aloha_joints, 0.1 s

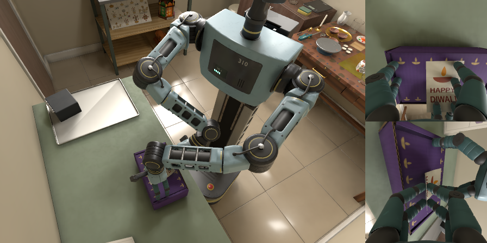R joints 83 -1 -118 101 -138 98 -43, 435 -2 901, 67 -29 -68, 62 -28 73, 0, tips 18 -7 130, 19 8 130, -19 8 130, -19 -6 130. L joints 78 8 -96 65 -97 77 -55, 518 6 885, 0 -1 -100, -40 -92 1, 105, tips 18 61 131, 19 -61 131, -19 -60 131, -19 61 131. Torso joints 749. Base. Camera 731 248 1723, -48 -34 -81, -65 76 7
[1.357, 0.137, -1.682, 1.133, -1.700, 1.348, -0.965, 0.94, 0.018, 0.061, 0.131, 0.019, -0.061, 0.131, -0.019, -0.060, 0.131, -0.019, 0.061, 0.131, 1.443, -0.025, -2.062, 1.761, -2.403, 1.711, -0.755, 0.00, 0.018, -0.007, 0.130, 0.019, 0.008, 0.130, -0.019, 0.008, 0.130, -0.019, -0.006, 0.130, 0.749, 0.000, 0.000, 0.000]

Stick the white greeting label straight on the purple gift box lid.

[1.351, 0.131, -1.691, 1.127, -1.709, 1.343, -0.959, 0.94, 0.019, 0.061, 0.132, 0.019, -0.061, 0.131, -0.019, -0.060, 0.131, -0.019, 0.060, 0.131, 1.448, -0.027, -2.053, 1.769, -2.396, 1.719, -0.755, 0.00, 0.018, -0.006, 0.129, 0.019, 0.007, 0.130, -0.019, 0.008, 0.130, -0.019, -0.006, 0.130, 0.748, 0.000, 0.000, 0.000]
